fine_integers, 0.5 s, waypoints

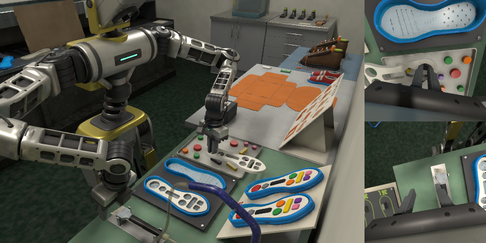R 326 -306 926, -29 -3 -96, -8 100 0, 50. L 367 149 870, 0 0 -100, -97 25 0, 12. Base. Camera 806 -603 1512, -53 68 -51, 79 61 -1
32600,-30561,92613,1128,-28392,227,5004,36673,14882,87032,-19195,24834,-41,1233,0,0,0

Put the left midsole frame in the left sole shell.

32592,-30545,92644,1130,-28397,229,5004,29205,7990,87001,-18672,25259,-33,1706,-9,0,2
